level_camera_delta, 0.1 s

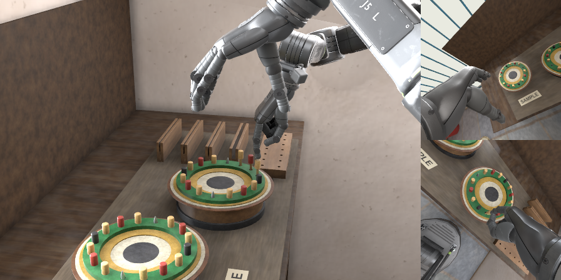R 167 459 1076, 38 92 1, -92 38 4, 0, tips 33 78 94, 29 110 121, 5 40 64, -10 37 59, -22 37 55. L 45 226 682, 0 100 0, 98 0 -21, 96, tips 15 12 123, 21 -106 124, 4 -106 125, -13 -107 122, -28 -104 102. Base. Camera 620, 0 39 92, 100 0 0

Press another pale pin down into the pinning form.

R504513498500500500500i500500500m500500500r500500500l500500500 L500500500 B500500500
